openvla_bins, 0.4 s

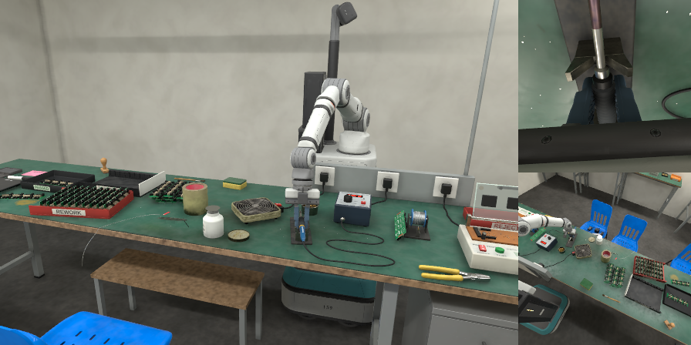R 141 176 1241, -2 100 9, 100 2 -5, 19. Base. Camera 569, 0 -95 -30

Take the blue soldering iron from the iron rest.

128 123 126 128 128 128 1 128 128 128
